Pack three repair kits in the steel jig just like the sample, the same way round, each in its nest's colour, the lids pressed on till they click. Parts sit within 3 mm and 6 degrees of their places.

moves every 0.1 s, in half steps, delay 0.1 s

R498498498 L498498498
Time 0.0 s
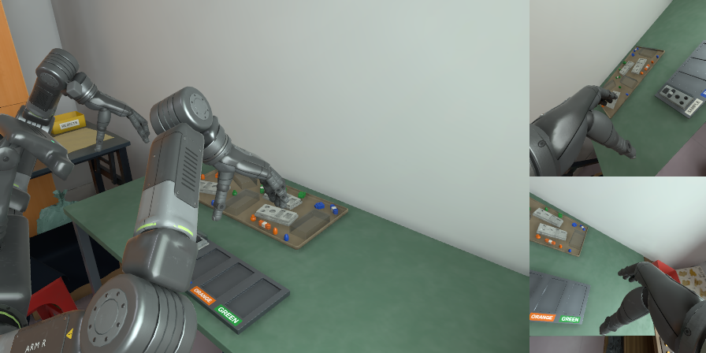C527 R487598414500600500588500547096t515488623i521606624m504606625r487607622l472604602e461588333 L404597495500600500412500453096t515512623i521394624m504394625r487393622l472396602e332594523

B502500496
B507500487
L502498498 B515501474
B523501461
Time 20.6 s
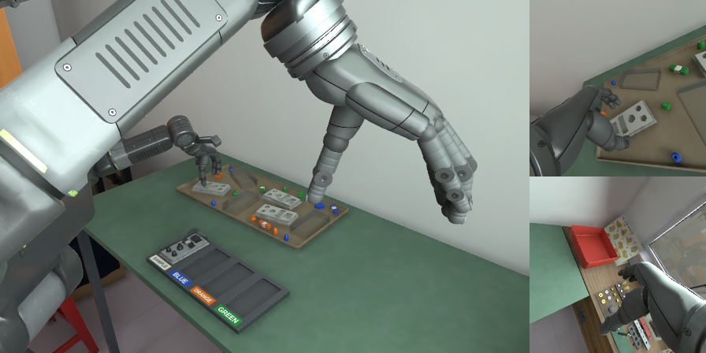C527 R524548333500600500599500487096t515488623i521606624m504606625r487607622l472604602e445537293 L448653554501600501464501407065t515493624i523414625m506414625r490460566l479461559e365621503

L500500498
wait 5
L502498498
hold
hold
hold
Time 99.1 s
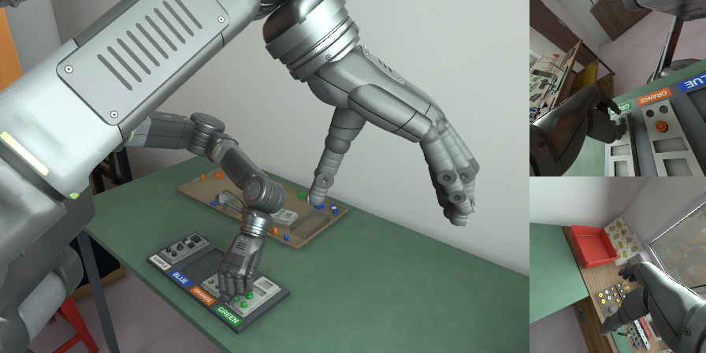C527 R524548333500600500599500487096t515488623i521606624m504606625r487607622l472604602e445537292 L478657421498600496549505587010t516470624i515434626m507456568r490459560l479460555e454598507

L500496502t499506501m500500505r500502503l500501503
L500486502r500500502
L501472504500498500500r500500501l500500501
L503452520500484500500t500498500
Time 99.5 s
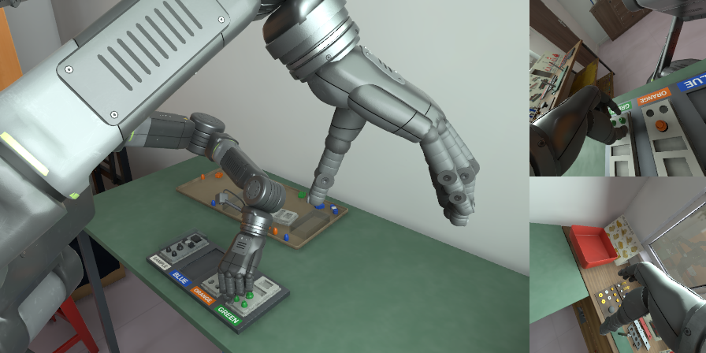C527 R524548333500600500599500487096t515488623i521606624m504606625r487607622l472604602e445537292 L478656421498600496549505587014t515475625i515435626m507457574r490460565l478461559e454598507

L511444541500466500500t501496500
L520458568500448500500
L525480585500434500500
L526496593500428500500t500499500
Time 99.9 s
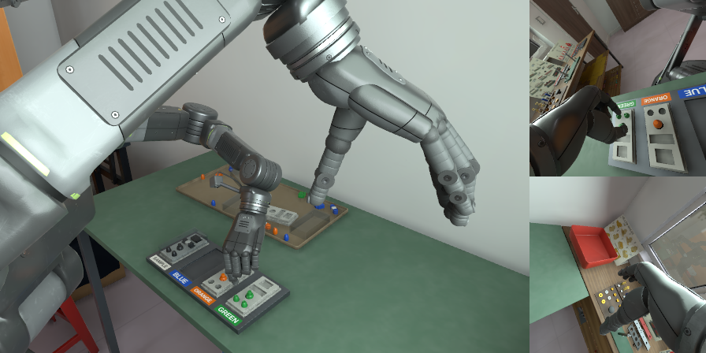C527 R524548333500600500599500487096t515488623i521606624m504606625r487607622l472604602e445537292 L480647428499600495530505595012t515473625i515435626m507456574r490460566l478461559e447591515

L528498593500428500500
L528498593500426500500
L528498591500426500500
L528498591500428498500
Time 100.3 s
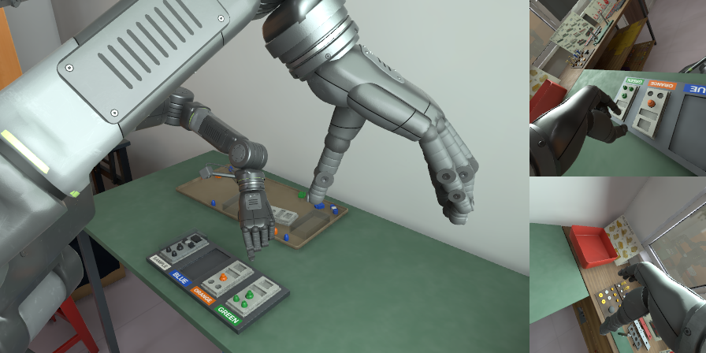C527 R524548333500600500599500487096t515488623i521606624m504606625r487607622l472604602e445537292 L486647447501600496480505598011t515472625i515435626m507456574r490460566l478461559e431581527

L528498591500428498500
L526498591500428500500
L528496591500426500500
L528498589500428500500
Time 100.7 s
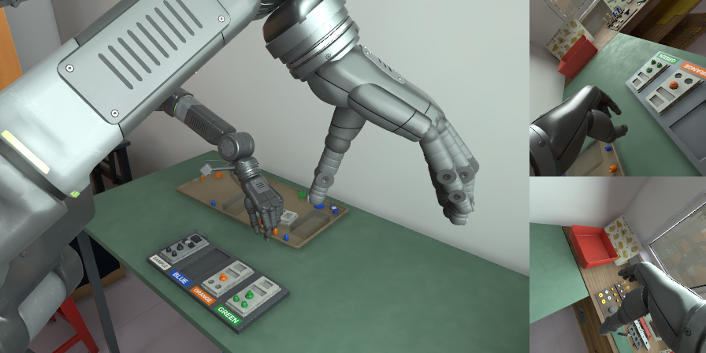C527 R524548333500600500599500487096t515488623i521606624m504606625r487607622l472604602e445537293 L492647466503600496435505575011t515472625i515435626m507456574r490460566l478461559e419572531

L528498589500428500500
L524508581500436500500
L520516568500446498500
L513528540502464500500
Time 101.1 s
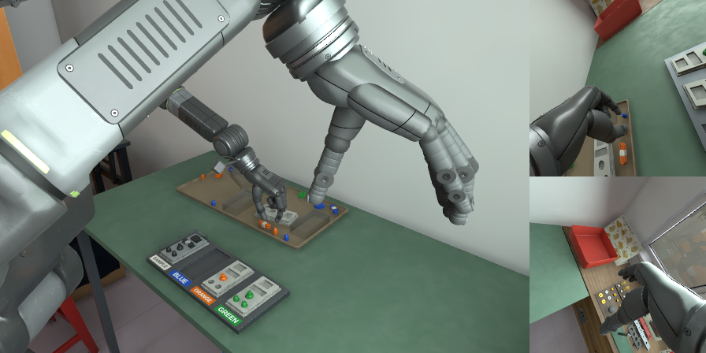C527 R524548333500600500599500487096t515488623i521606624m504606625r487607622l472604602e445537293 L498647484504600498407505537011t515472625i515435626m507456574r490460566l478461559e413567532

L507534517502482500500
L503528504
L498516500
L498506498
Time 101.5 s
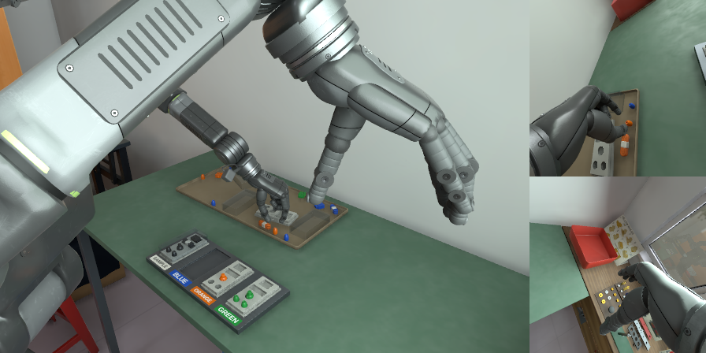C527 R524548333500600500599500487096t515488623i521606624m504606625r487607622l472604602e445537292 L500653490505600499402505521011t515472625i515435626m507456574r490460566l478461559e415569532

hold
hold
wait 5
L499496496
hold
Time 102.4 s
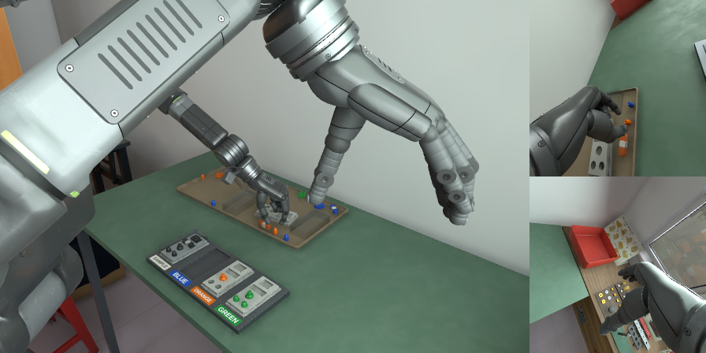C527 R524548333500600500599500487096t515488623i521606624m504606625r487607622l472604602e445537292 L500655490505600499402505521011t515472625i515435626m507456574r490460566l478461559e415569532

hold
L498498500500498500500
hold
L498498498t500498500i500502500
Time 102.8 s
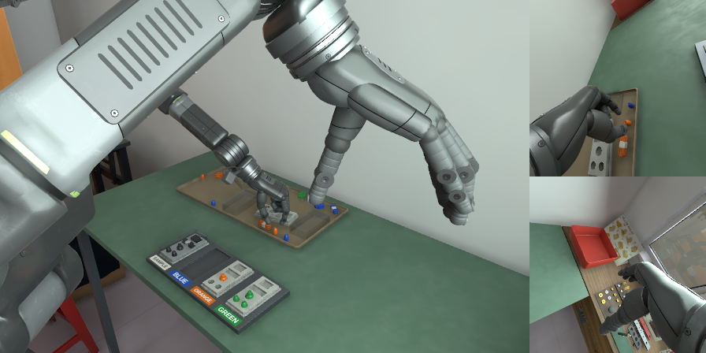C527 R524548333500600500599500487096t515488623i521606624m504606625r487607622l472604602e445537292 L500654489505600499402505520011t515472625i515435626m507456574r490460566l478461559e415569532

hold
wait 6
L500510498
L498522500
L498530500
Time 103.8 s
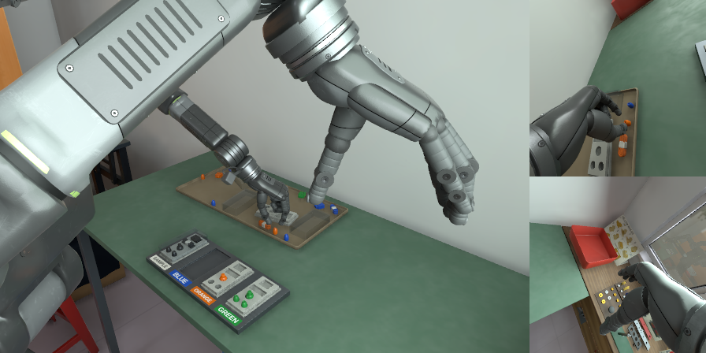C527 R524548333500600500599500487096t515488623i521606624m504606625r487607622l472604602e445537292 L500655489505600499402505520008t515470625i515437626m507456574r490460566l478461559e416570532

L498524498
L497514496
hold
hold
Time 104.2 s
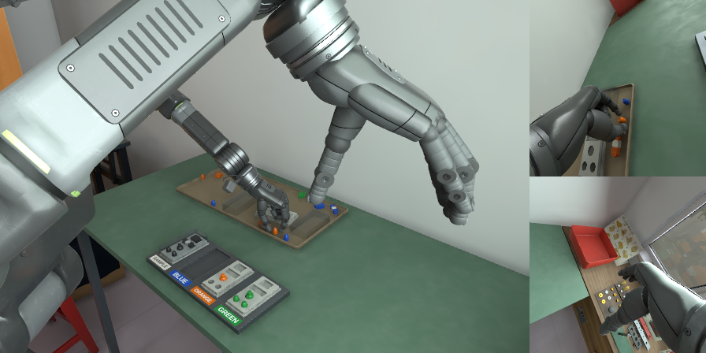C527 R524548333500600499599500487096t515488623i521606624m504606625r487607622l472604602e445537293 L500660489505600499402505520008t515470625i515437626m507456574r490460566l478461559e417572531

hold
L500496500
hold
hold
hold
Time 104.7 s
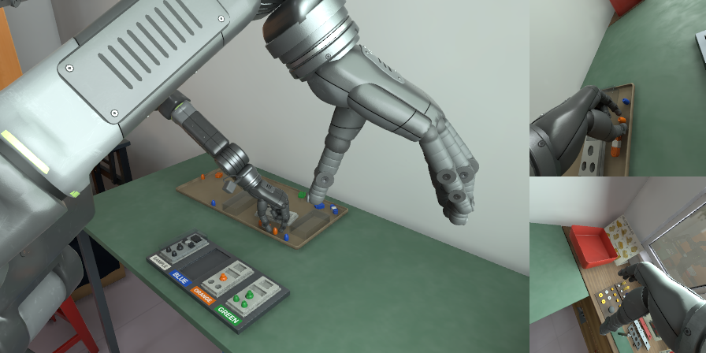C527 R524548333500600500599500487096t515488623i521606624m504606625r487607622l472604602e445537292 L500660489505600499402505520008t515470625i515437626m507456574r490460566l478461559e417572531

Lt499496500i500503500
Lt500494500i501506500
L498498498t500494500
Lt500494500i501506500
Lt500497499i500503499
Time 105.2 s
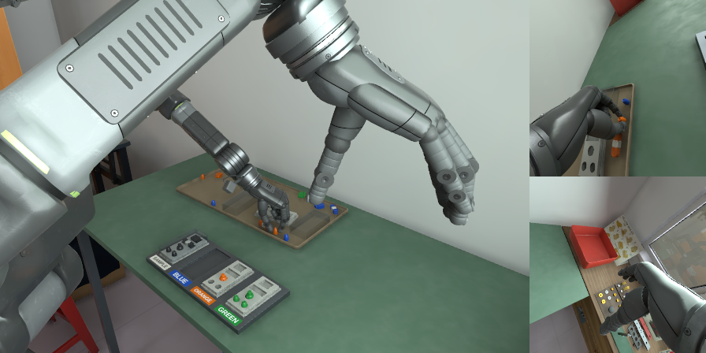C527 R524548333500600500599500487096t515488623i521606624m504606625r487607622l472604602e445537292 L500660489505600499402505520002t515465625i516441626m507456574r490460566l478461559e417572531

Lt501493497i501507497m500500499r500500499l500500499
Lt501489496i501511496m500500497r500500497l501500497
Lt501487496i502512496
L500496498m500500497r500500497l501499497
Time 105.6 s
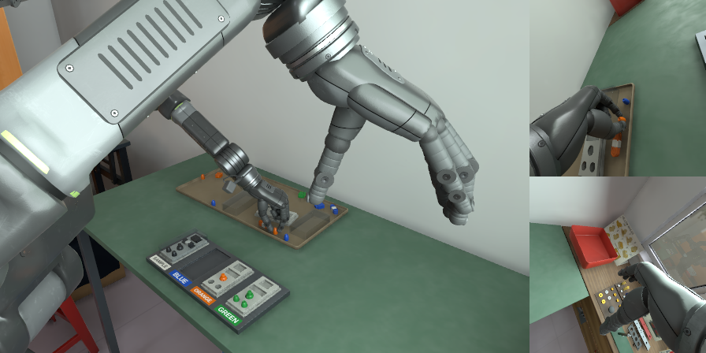C527 R524548333500600500599500487096t515488623i521606624m504606625r487607622l472604602e445537293 L500661489505600499402505520000t515464624i516442625m507456573r490460564l479461558e417572531

L500486498m500500497r500500497
L497470496500502500500m500500497l500500498
L492444491500506498500m500500497r500500497l500500498
L484426480499514496500
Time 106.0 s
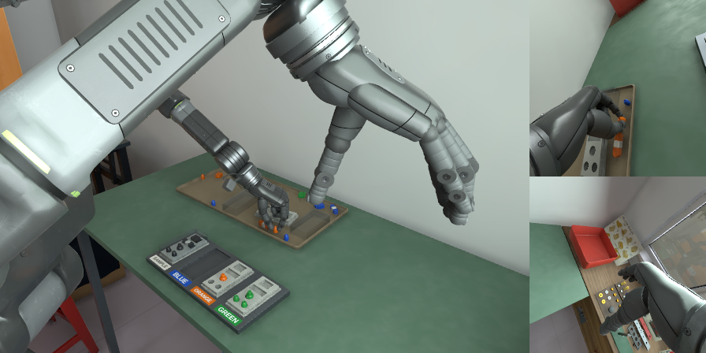C527 R524548333500600499599500487096t515488623i521606624m504606625r487607622l472604602e445537293 L500658489505600499402505521000t515464625i516443626m507456569r490460561l479460555e417571532

L466434455497532492500m500500497r500499497l500499498
L447456428496552490500e470476503
L435480416494562489500m500500497l500499498
L437492416492562489500r500499499
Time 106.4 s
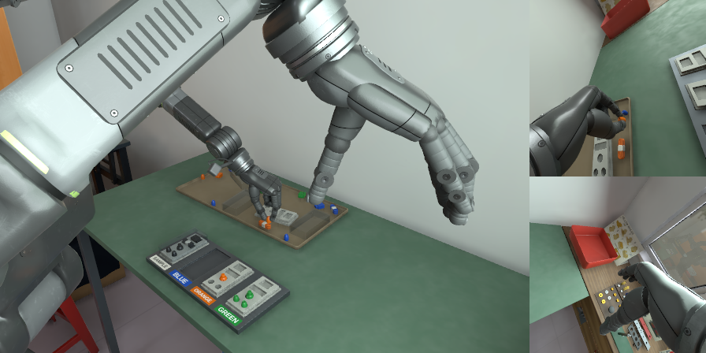C527 R524548333500600500599500487096t515488623i521606624m504606625r487607622l472604602e445537292 L494647481509600496409509540000t515464625i516443626m507456565r490459558l478459553e411564532

L442498425492556491500
L452500431492550491500m500499499r500499499l500499499
L456500437491546493500
L452500431491550493500
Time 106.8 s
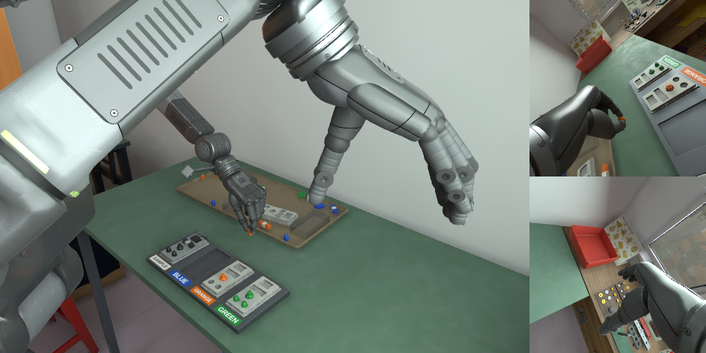C527 R524548333500600500599500487096t515488623i521606624m504606625r487607622l472604602e445537293 L483646466513598487432518571000t515464625i516443626m507456564r490458557l478459551e410563532

L446498424489556494500t502488496r499499499
L443498419487560494500
L441500415485562495500
L443508419487560496500
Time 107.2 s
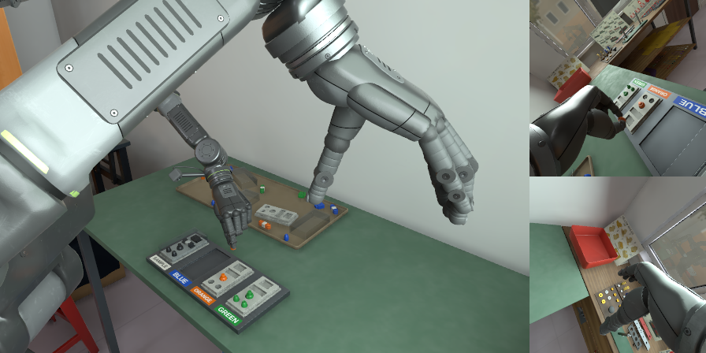C527 R524548333500600500599500487096t515488623i521606624m504606625r487607622l472604602e445537293 L472646451510597476463526589000t515464625i516443626m507455563r490457556l478458551e413567532

L454520433489550498500
L468530455492534499500
L482534477496518501500
L493530493
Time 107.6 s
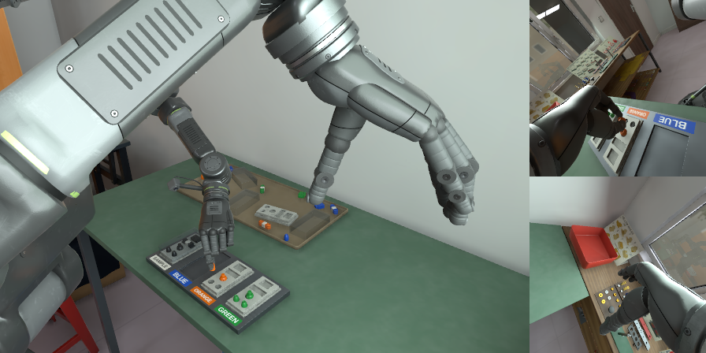C527 R524548333500600500599500487096t515488623i521606624m504606625r487607622l472604602e445537293 L463649437502594466496534594000t515464625i516442626m507455563r490457556l478458551e422577530

L498520498
L500508498
L500502498
hold
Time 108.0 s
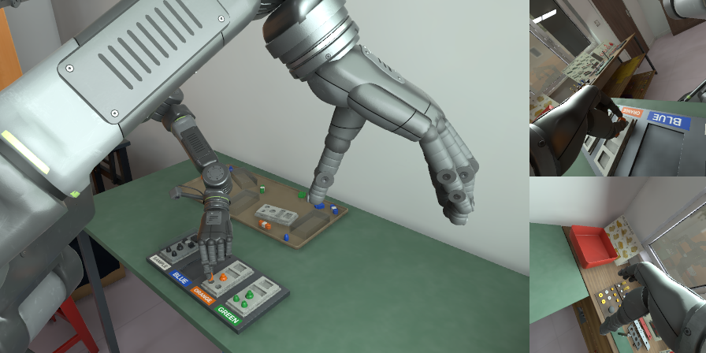C527 R524548333500600500599500487096t515488623i521606624m504606625r487607622l472604602e445537293 L462654436500594466498534594000t515464625i516442626m507455563r490457556l478458551e424580529

hold
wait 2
L498502500502500498500
L498506500501498496500
L498506498
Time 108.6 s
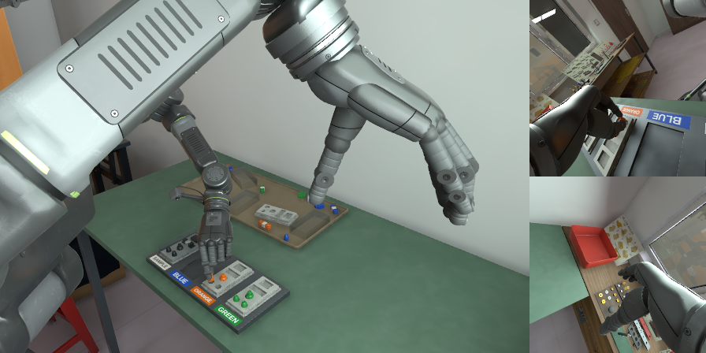C527 R524548333500600500599500487096t515488623i521606624m504606625r487607622l472604602e445537293 L462655437501594466498534594000t515464625i516442626m507455563r490457556l478458551e424580529

L498504498
L498502502
L499500504504500499500
L498500500516502499500
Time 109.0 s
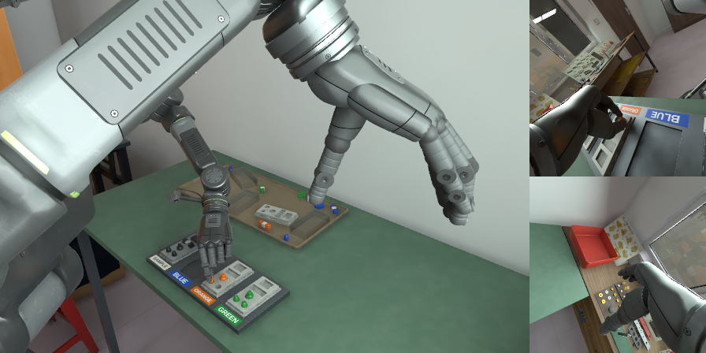C527 R524548333500600500599500487096t515488623i521606624m504606625r487607622l472604602e445537293 L462656437502594467498533594000t515463624i516442626m507455563r490457556l478458551e424580529

L499500492531502501500
L500500486539500501500
L499500484541498501500
L500500488528498499500
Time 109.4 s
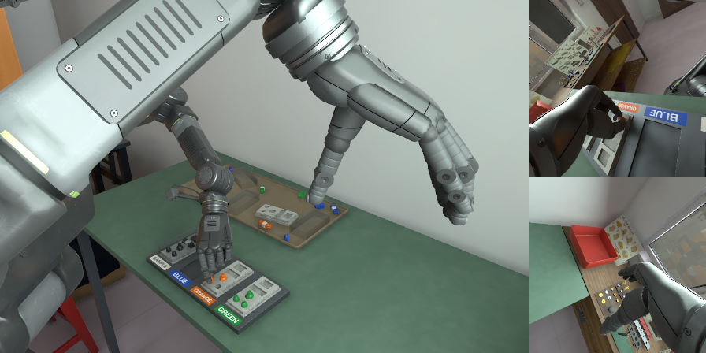C527 R524548333500600500599500487096t515488623i521606624m504606625r487607622l472604602e445537293 L462656436502599486499514599000t515463624i516442626m507455563r490457556l478458551e427581528

L501500494
L500500498
hold
hold
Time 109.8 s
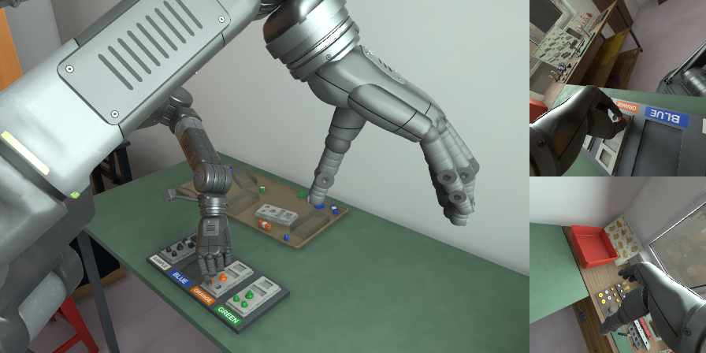C527 R524548333500600500599500487096t515488623i521606624m504606625r487607622l472604602e445537293 L462657435502600495498505600000t516463624i516442626m507455563r490457556l478458551e431583526

hold
Lt501491497i501510496
Lt500497499i500504499
Lt500501500i500499500
Lt500501500i500499500
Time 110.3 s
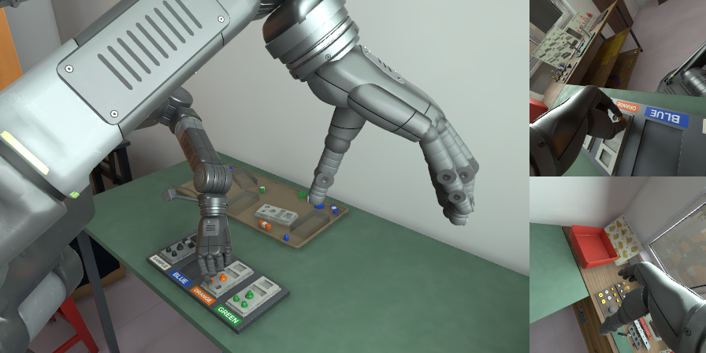C527 R524548333500600500599500487096t515488623i521606624m504606625r487607622l472604602e445537293 L462657435502600495498505600000t516464624i516442626m507455563r490457556l478458551e431583526

Lt500502500i500498500
Lt500503500i500498500
Lt500506500i500495500m500500501r500500501l500500501
Lt500513500i500491500m500502504r500500503l500502504
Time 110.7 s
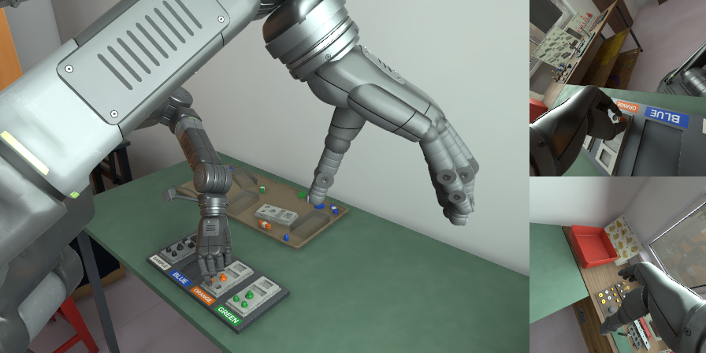C527 R524548333500600500599500487096t515488623i521606624m504606625r487607622l472604602e445537293 L462657435502600495498505600003t516465624i516439626m507455563r490457556l478458551e431583526

Lt499517500i499489500m500501504r501503505l500501503
Lt499516500m499501507r500502506l501501504
Lm499500506r500501503
Lt500499500m500500506r500500502l501502504
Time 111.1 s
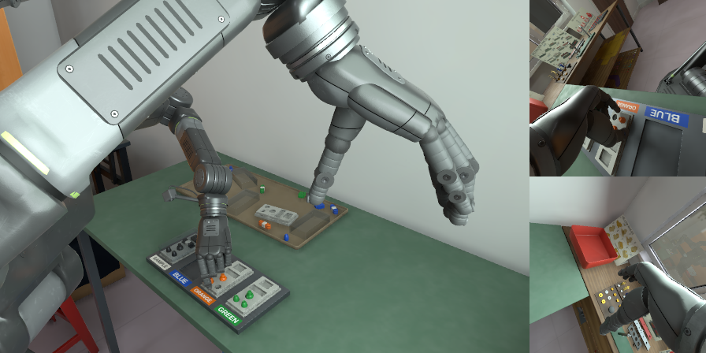C527 R524548333500600500599500487096t515488623i521606624m504606625r487607622l472604602e445537293 L462657436502600495498505600024t515481624i515428626m507456568r490460561l478459554e431583526

Lt500495500i500501499m500500502r500500502
Lm500500502l500501503
L498494498t500497500r500500502
L498484500r500500502
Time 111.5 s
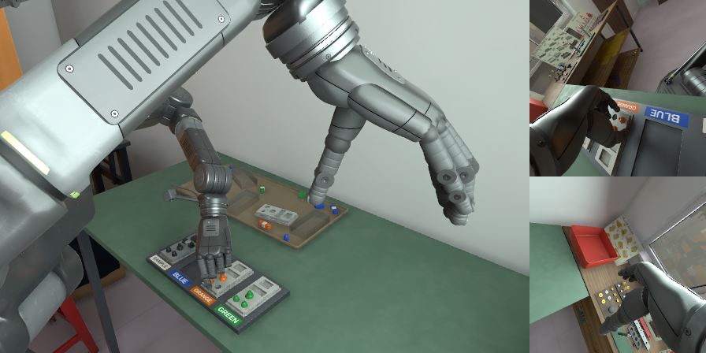C527 R524548333500600500599500487096t515488623i521606624m504606625r487607622l472604602e445537293 L462657436502600495498505600023t515480624i515428625m506457573r490460564l479461558e431583526

L498470502502498500500r500500502
L497454527502484500500
L494446560500466500500
L490458597500446500500
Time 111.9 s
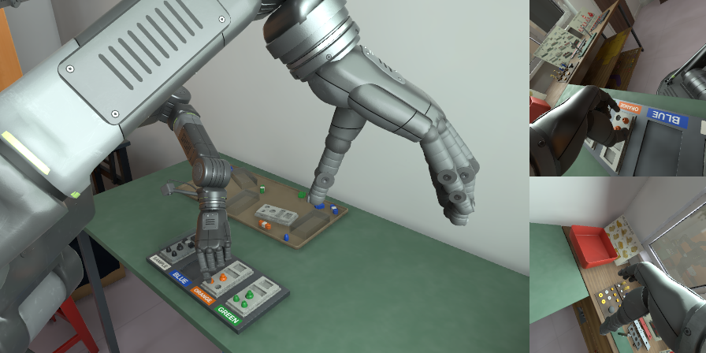C527 R524548333500600500599500487096t515488623i521606624m504606625r487607622l472604602e445537293 L462652437502600496494504600021t515479624i515428625m506457574r490460566l478461559e428580528

L488480620500434500500
L487494634500426500500e369404506
L489498634500426500500
L489498636500424500500
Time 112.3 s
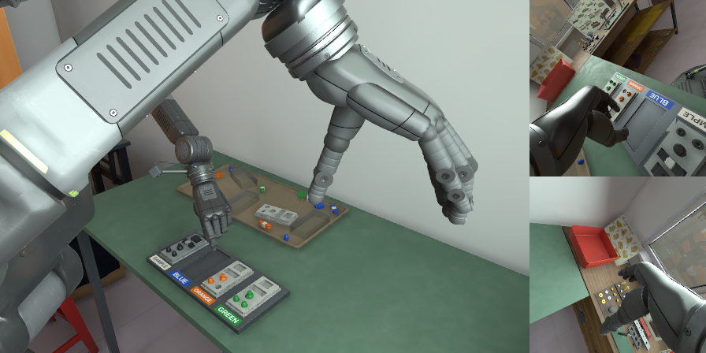C527 R524548333500600500599500487096t515488623i521606624m504606625r487607622l472604602e445537293 L460646460504600497454504588021t515479624i515428625m506457574r490460566l478461559e404561533

L489500636500424502500
L489498634500426500500
L489498634500426500500
L489498636500424500500e390536472
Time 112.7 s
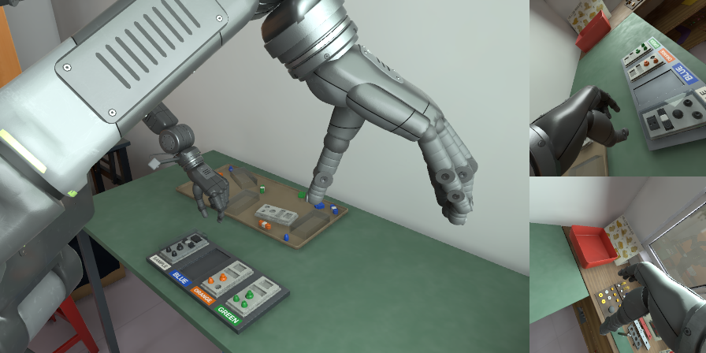C527 R524548333500600500599500487096t515488623i521606624m504606625r487607622l472604602e445537292 L458646487504600499415504553021t515479624i515428625m506457574r490460566l478461559e384549529

L489498634500424500500e398556471
L491496634500426500500e414564472
L491496636500424502500
L491498634500424502500
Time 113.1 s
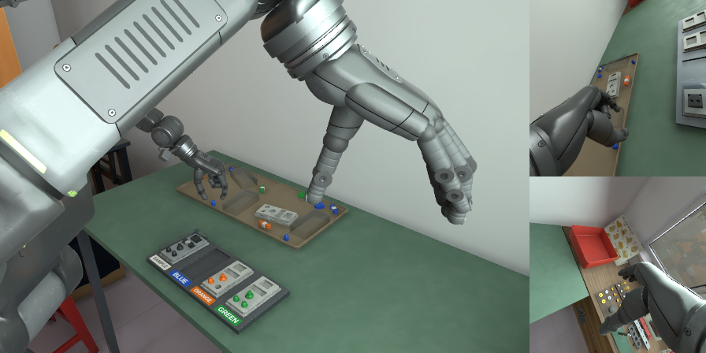C527 R523548333500600500599500487096t515488623i521606624m504606625r487607622l472604602e445537293 L456646515505600500400505503021t515479624i515428625m506457574r490460566l478461559e365557523

L491498634502424500500e471568487
L491496636502424500500e489566494
L491496636502424500500e509560503
L491496636502424502500e524546512
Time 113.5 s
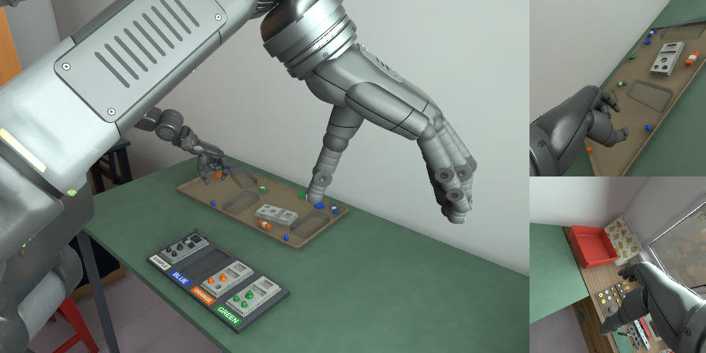C527 R524548333500600500599500487096t515488623i521606624m504606625r487607622l472604602e445537292 L454647542504600502412504452021t515479624i515428625m506457574r490460566l478461559e358570520

L493498633502426502500e540538519
L495504623502432500500e551532524
L498512604502442500500e553526523
L499524567502462502500
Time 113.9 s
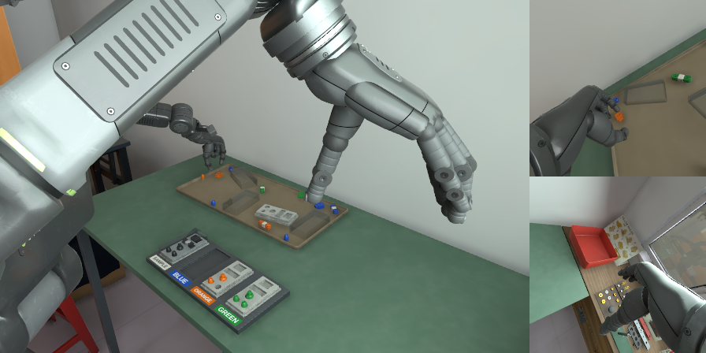C527 R524548333500600500599500487096t515488623i521606624m504606625r487607622l472604602e445537292 L451647569503600503447504415021t515479624i515428625m506457574r490460566l478461559e364578523

L502532532502480502500
L502526510
L500516502
L502506498
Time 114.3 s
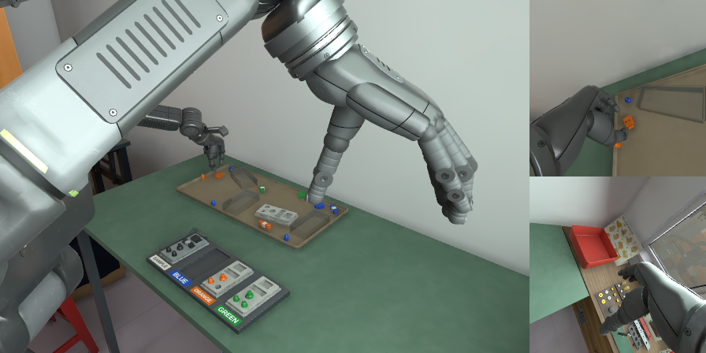C527 R524548333500600499599500487096t515488623i521606624m504606625r487607622l472604602e445537292 L451653579502600504464504407021t515479624i515428625m506457574r490460566l478461559e371581526

hold
hold
hold
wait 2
L502510498
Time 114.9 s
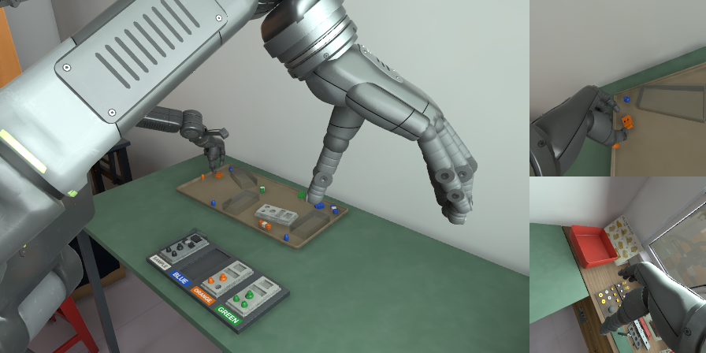C527 R524548333500600500599500487096t515488623i521606624m504606625r487607622l472604602e445537292 L451655579502600504464504407021t515479624i515428625m506457574r490460566l478461559e371581526

L502524498
L500528500
L500524500
L502514498
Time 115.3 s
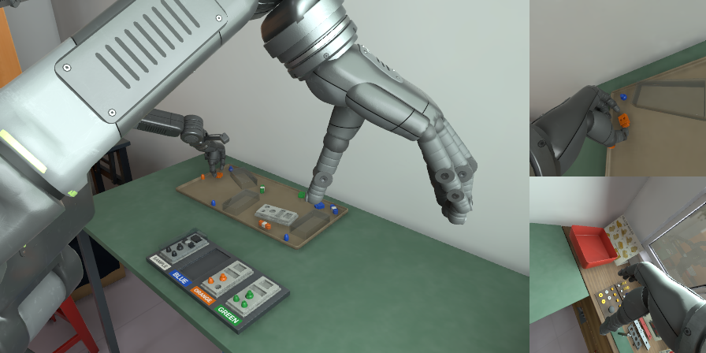C527 R524548333500600500599500487096t515488623i521606624m504606625r487607622l472604602e445537292 L451659579501600504464504407021t515479624i515428625m506457574r490460566l478461559e373582526

hold
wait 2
Lt500495500i500504500
Lt500489500i500510500
Lt500489500i500511500
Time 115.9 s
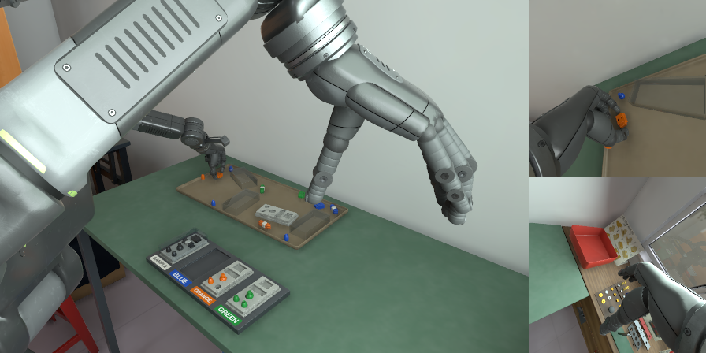C527 R524548333500600500599500487096t515488623i521606624m504606625r487607622l472604602e445537292 L451661579502600504464505407020t515478624i515429625m506457574r490460566l478461559e373583527

Lt500498500i500502500
Lt501495498i501504498m500500498r500500498l501500499
Lt501491497i502509497m500500497r500500497l501500497
L500490500t501490497m500500497r500500497
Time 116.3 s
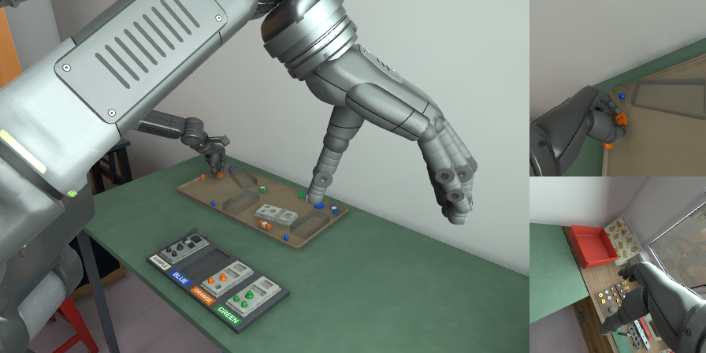C527 R524548333500600500599500487096t515488623i521606624m504606625r487607622l472604602e445537292 L451661579502600504464504407012t515472625i515434625m506457574r490460566l478461559e373583527

L500478498t501489498i501510498m500500497r500500497l501500497
L501454494500504500500m500500497r500500497e483492495
L502426486500514500500m500500497r500500497l501499498
L505422471498532498500t501490497m500500497r500500497l500500498
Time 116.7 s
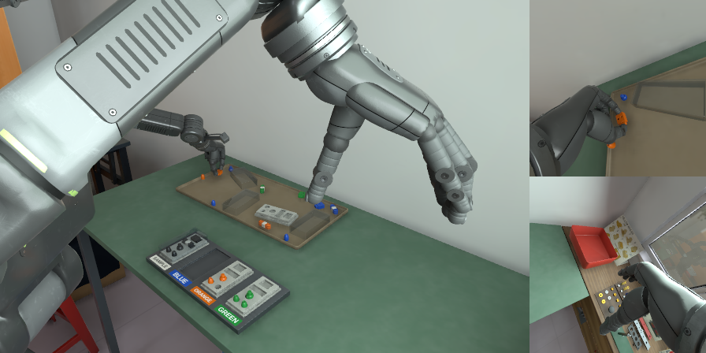C527 R524548333500600499599500487096t515488623i521606624m504606625r487607622l472604602e445537292 L451657579502600504463505407011t515471624i516434625m506457569r490460562l479461556e372582526

L508448452498552498500
L512476439498566498500m500500497r500499497l500500498e470468489
L513492435498572500500e481464493
L513496435496574501500e494460499
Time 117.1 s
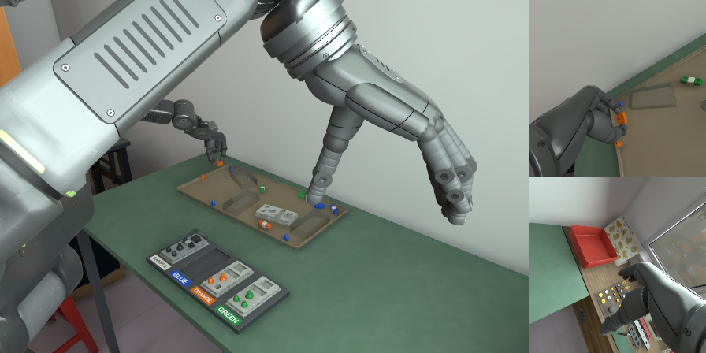C527 R524548333500600500599500487096t515488623i521606624m504606625r487607622l472604602e445537292 L453646570503600502436504423011t515471624i515434625m506457566r490460559l479461553e365575524

L513498435496574499500m500499498r499499499l500499499e498468500
L515498434496574499500e500494500
L515498434496572501500e498522498
L515498432496574501500m500499499r500499499l500499499e504546499
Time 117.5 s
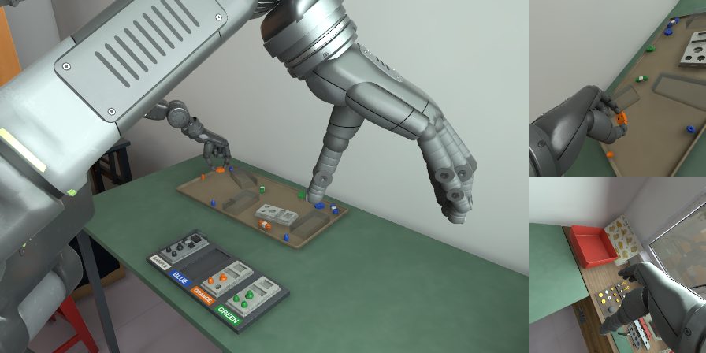C527 R524548333500600500599500487096t515488623i521606624m504606625r487607622l472604602e445537292 L455646557503600499407502464011t515471624i515434625m506456563r490459557l479460552e364570524

L515498432496574501500
L515500432496574501500
L517498432496574503500
L515500432496574503500
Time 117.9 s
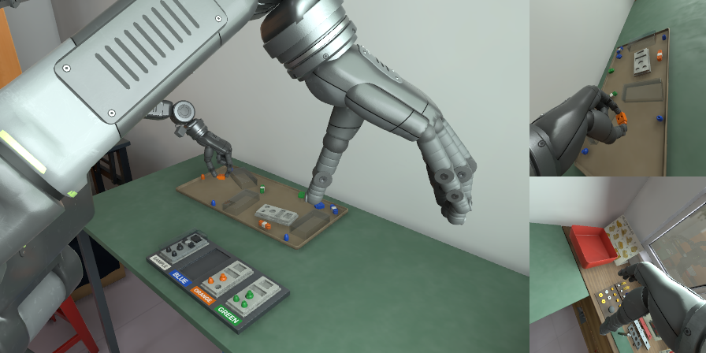C527 R524548333500600500599500487096t515488623i521606624m504606625r487607622l472604602e445537292 L458646544501600496401501514012t515471624i515434625m506455563r490458556l478459551e365577524

L515498432498574502500
L515498432499574504500
L515498432499572504500
L515498432499572504500
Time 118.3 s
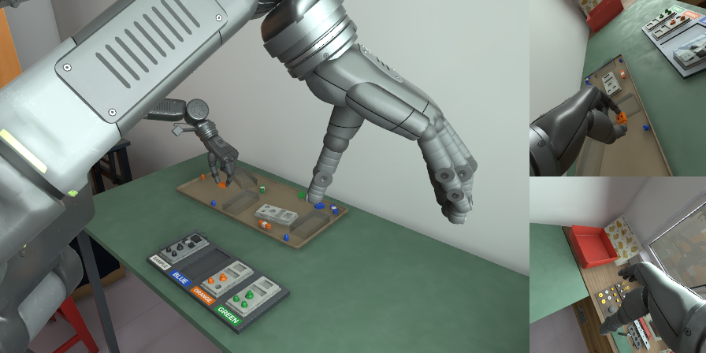C527 R524548333500600499599500487096t515488623i521606624m504606625r487607622l472604602e445537292 L461646531496600496421500561012t515471624i515434625m506455563r490458556l478459551e374580528

L513498433499572504500
L515498432501574504500
L513498433501572504500e579488513
L512498431501572504500e579488509
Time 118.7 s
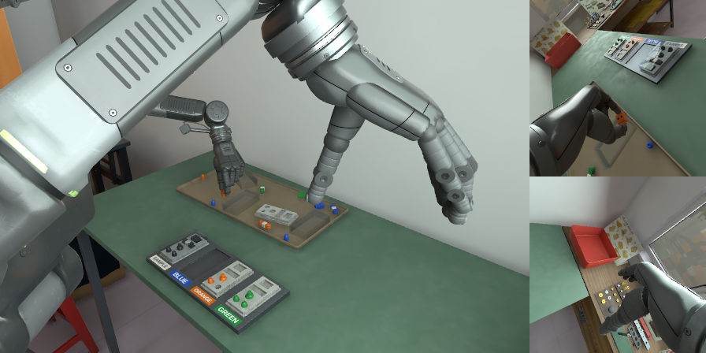C527 R524548333500600499599500487096t515488623i521606624m504606625r487607622l472604602e445537292 L464646518492600499460498592012t515471624i515434625m506455563r490458556l478459551e388577531

L513496433500572502500
L513498433500572502500
L513498433502572502500
L511498433503572504500
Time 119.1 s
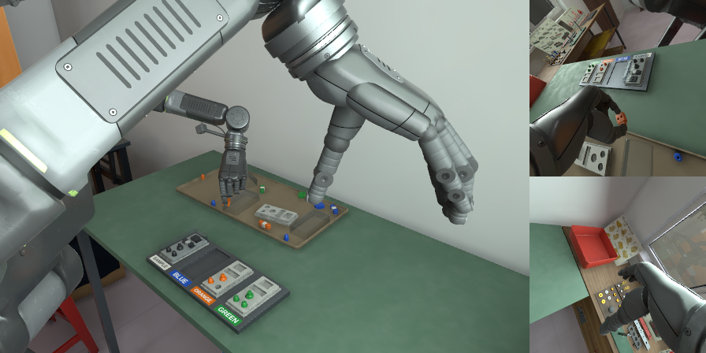C527 R524548333500600499599500487096t515488623i521606624m504606625r487607622l472604602e445537292 L466646505491600504511497599012t515471624i515434625m506455563r490458556l478459551e405574533

L510498431502572502500
L510498431502572502500
L511496433502572502500
L511496433502572502500
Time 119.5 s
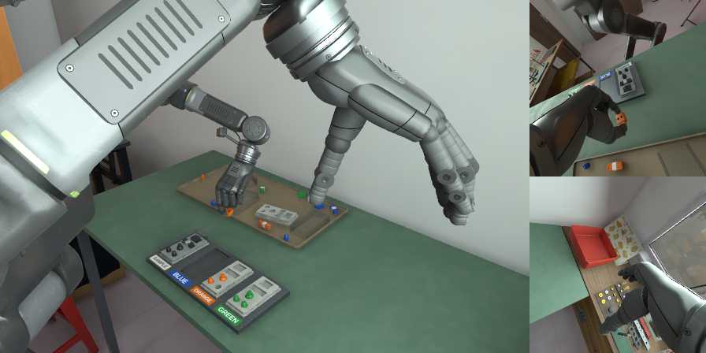C527 R524548333500600499599500487096t515488623i521606624m504606625r487607622l472604602e445537292 L469646492493599510558496582012t515471624i515434625m506455563r490458556l478459551e424569530

L511498433502572500500
L511498433502572500500
L508496432504572499500
L509496434504570499500
